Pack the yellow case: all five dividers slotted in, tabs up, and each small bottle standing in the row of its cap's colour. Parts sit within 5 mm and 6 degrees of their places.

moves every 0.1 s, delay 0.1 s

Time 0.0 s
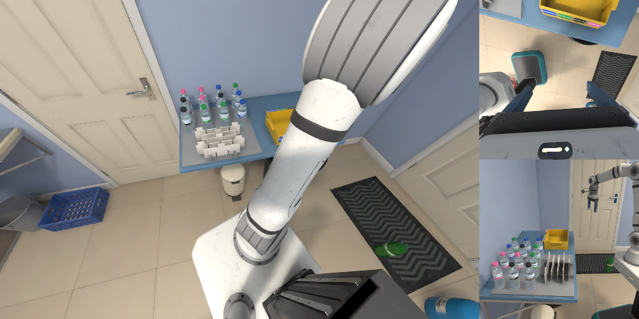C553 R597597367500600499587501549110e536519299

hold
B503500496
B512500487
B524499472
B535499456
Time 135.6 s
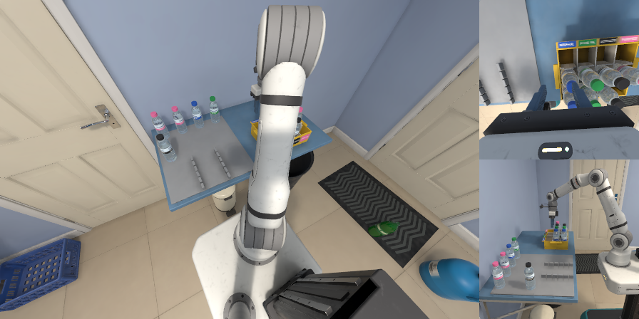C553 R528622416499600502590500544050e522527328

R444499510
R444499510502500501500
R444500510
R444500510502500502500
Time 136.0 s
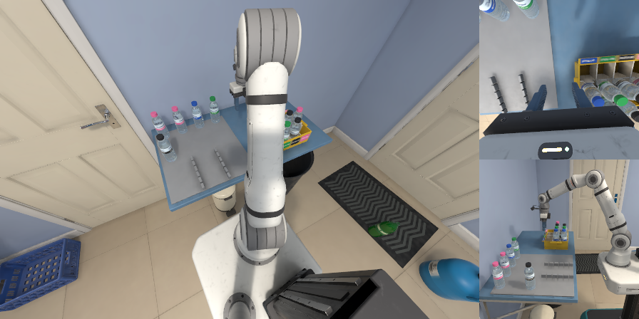C553 R504621420499600504590499544050e514529331

R444499510
R444499510502500502500
R444499511
R444499510
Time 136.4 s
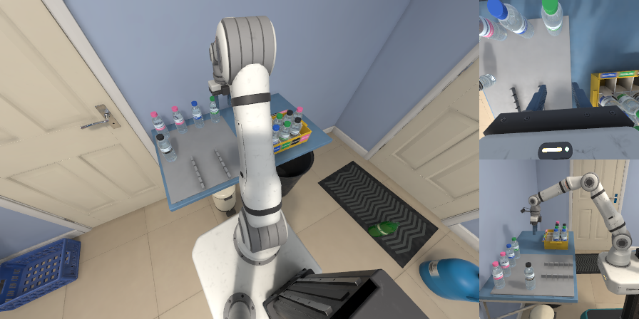C553 R481621424497600507590500544050e506532335

R444499510502499501500
R444500510
R445499510502500502500
R445499510
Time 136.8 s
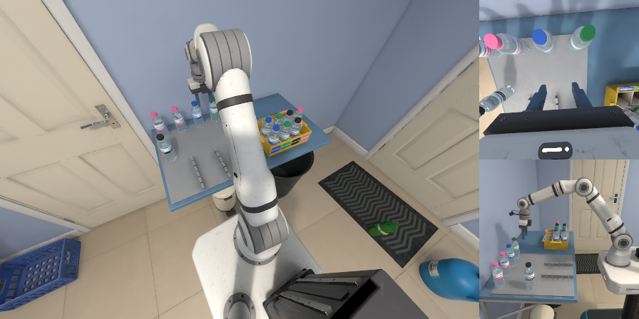C553 R458621428497600509590499544050e495538340

R444499510502500502500
R444500510
R445500510502500501500
R449501509
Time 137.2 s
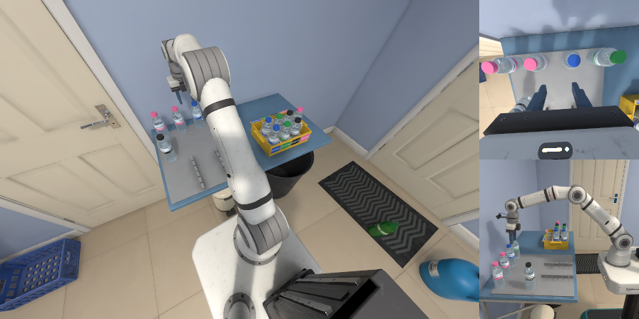C553 R435621433495599511590500544050e483548346

R460505507501500501500
R474510505
R489512503
R496510500
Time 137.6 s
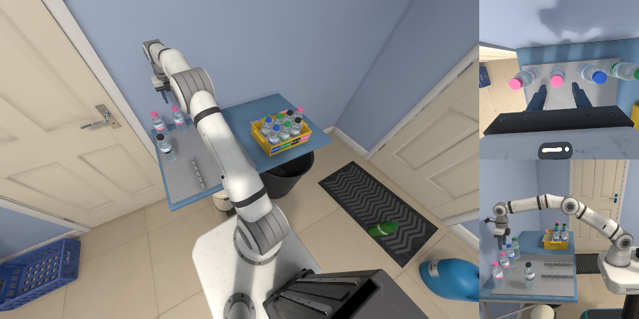C553 R418623436494599512590500544050e473560351

R500506499
hold
hold
hold
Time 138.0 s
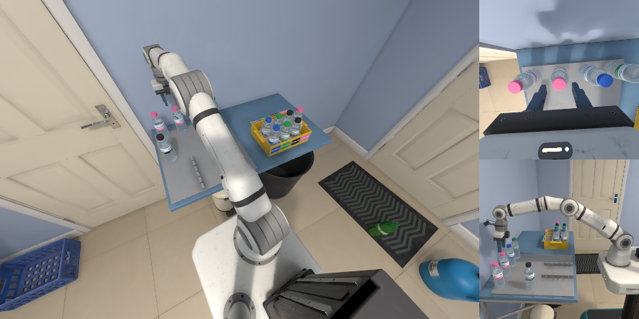C553 R417626436494599512590500544050e473561352

hold
R500510499
R501521499
R501526499
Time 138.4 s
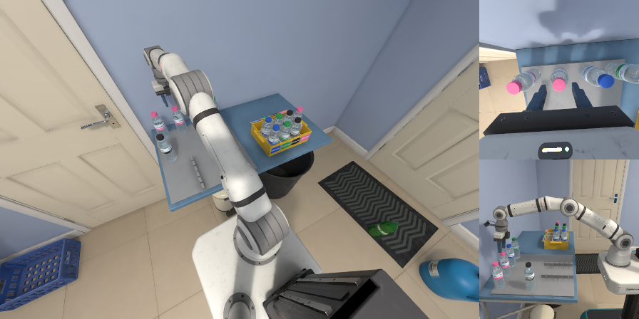C553 R417629436494599512590500544050e473561352

R501521500
R500512499
hold
hold
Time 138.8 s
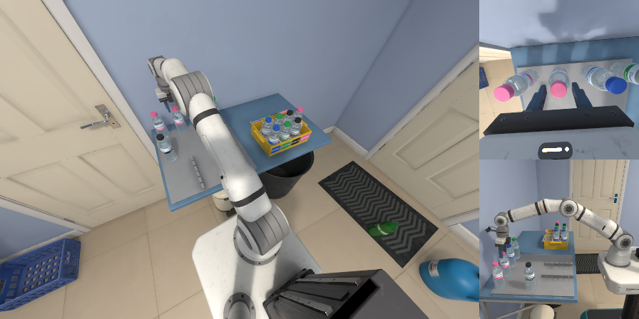C553 R417636435494599512590500544050e472562352

R500499500500500500468
hold
hold
hold
hold
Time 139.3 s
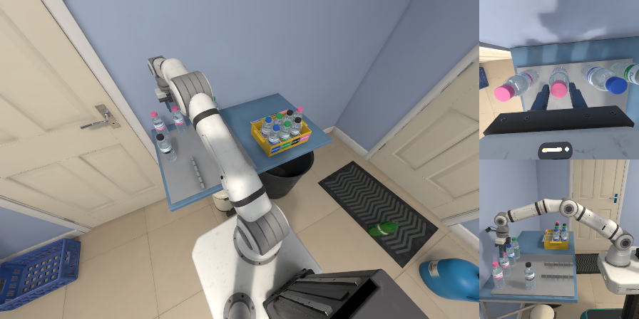C553 R417636435494599512590500544034e472562352

hold
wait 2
R501487500
R502474499
R506466497
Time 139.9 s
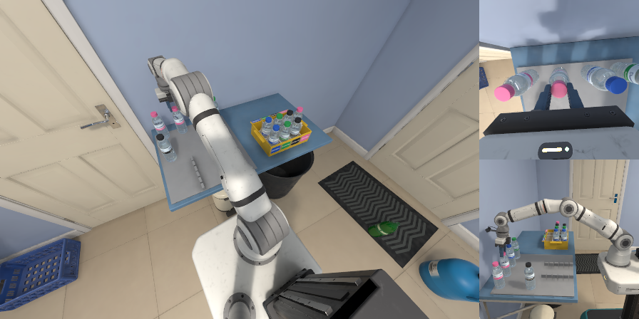C553 R417635435494599512590500544030e473562352

R513468493
R527478487
R539486481
R548491477
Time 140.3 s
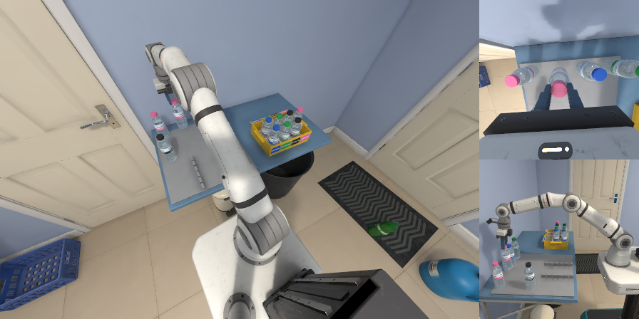C553 R423623433494599512590500544030e477554348

R551492478
R553493482
R554493485
R555493488
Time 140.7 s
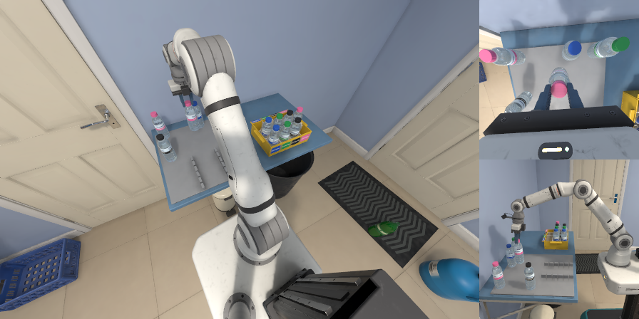C553 R443620424494599512590500544030e490538338

R555493491
R556492496
R556492500
R555492503
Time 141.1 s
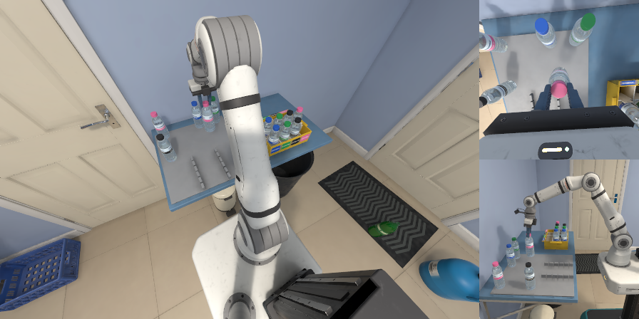C553 R466618421494599512590501544030e501530331

R555493506
R555493510501500499500
R555493513
R554492515
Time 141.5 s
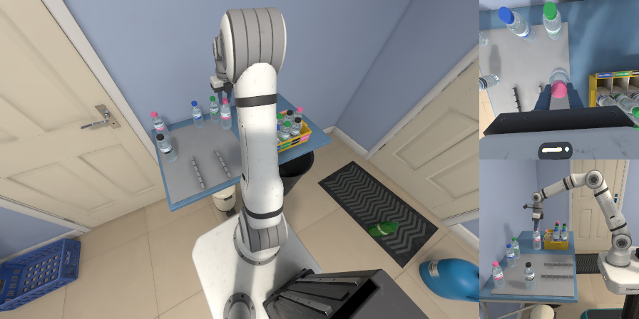C553 R489615423494599512590500544030e510528329

R553492516
R553493516
R553493516
R554493515
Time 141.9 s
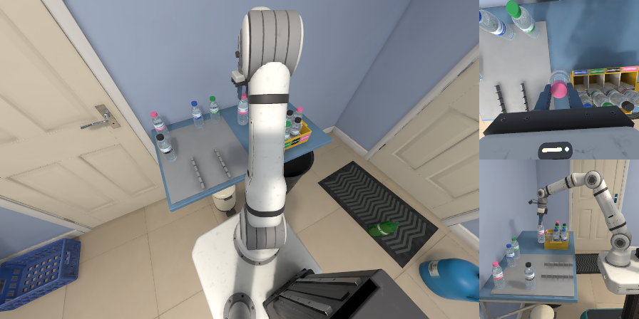C553 R514613430494599512590500544030e520530333

R554493516
R553493516
R553493516
R553493516
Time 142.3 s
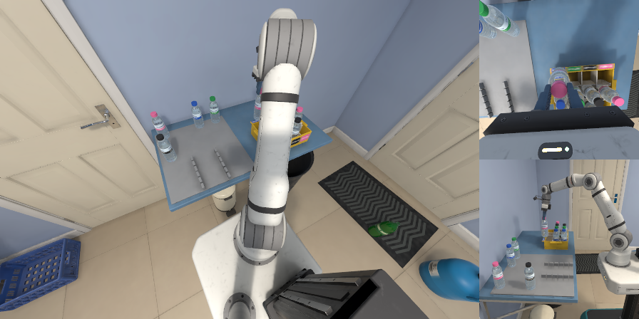C553 R533610436494599512590500544030e526533338

R554493516
R554493516
R553493516
R552493515
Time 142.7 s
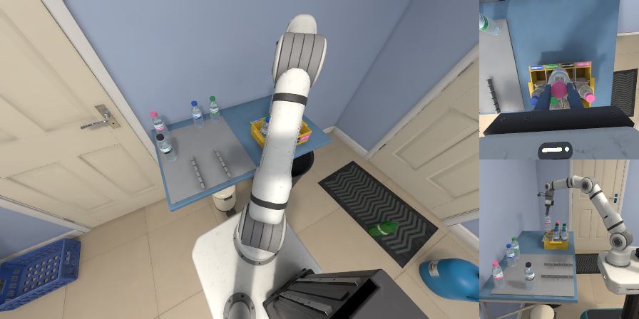C553 R559607444494599512590500544030e539543348

R549494514
R537500511
R524507507
R510510503
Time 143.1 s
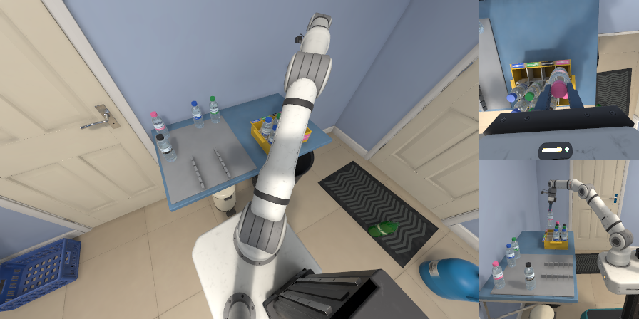C553 R575606449493599512590501544030e547552354

R503509501
R500505500
hold
R500499499
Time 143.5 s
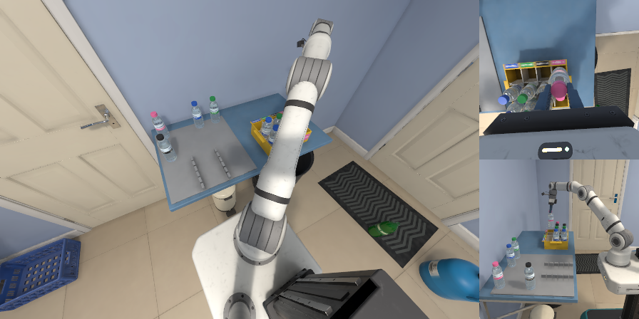C553 R578610450494599513590500544030e548555355

hold
hold
hold
R499505499
R498512498
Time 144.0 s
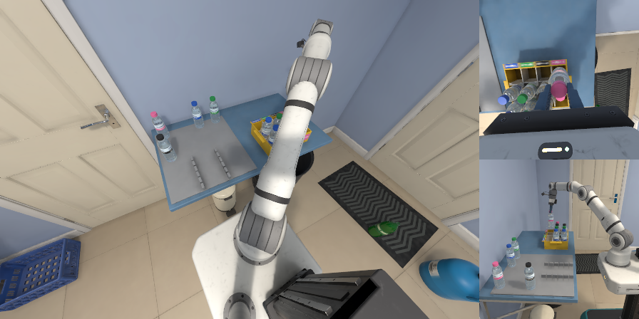C553 R578611450494599513590500544030e548554355

R498517499
R499519499
R500521499
R500521500
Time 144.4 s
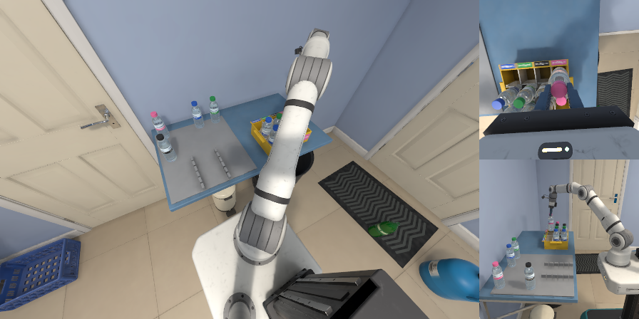C553 R577618449494599513590500544030e548554355

R500525500
R500530500
R500528499
R500523499
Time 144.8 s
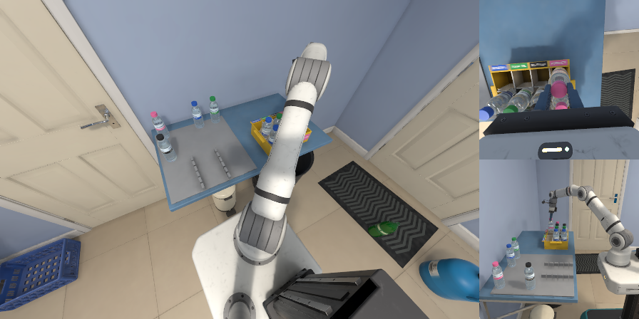C553 R577630449494599513590500544030e548555356

R500516499
R500511500500500500520
R500505499
R500501499
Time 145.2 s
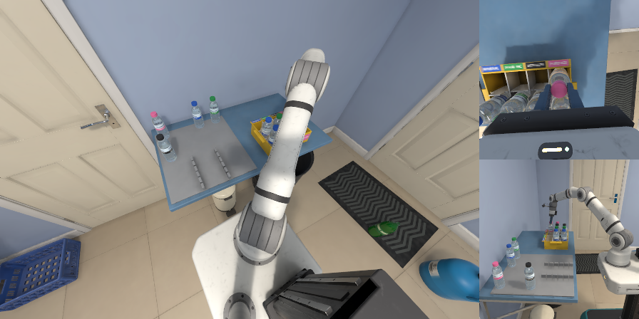C553 R577637449494599513590500544035e549557357

hold
hold
hold
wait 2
R499486500
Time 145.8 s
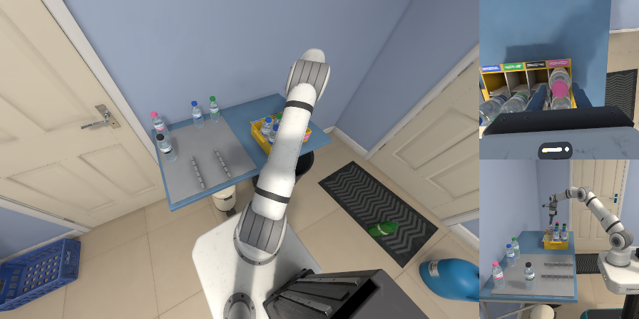C553 R577637449494599513590500544050e549557357

R498472499
R490464495
R480468491499500499500
R466478486
